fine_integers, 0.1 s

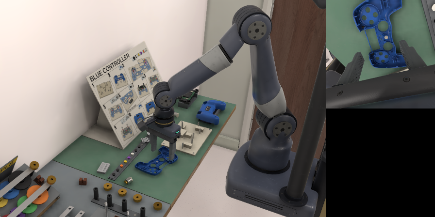R 384 210 51, -1 -1 -100, 98 -21 -1, 67. Base. Camera -60 1180 858, 36 -78 -51, -90 -44 4
38437,21044,5072,24397,19791,-168,6700,0,0,0

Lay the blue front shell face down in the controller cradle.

38450,20921,4328,24651,19468,-180,6700,-7,18,0
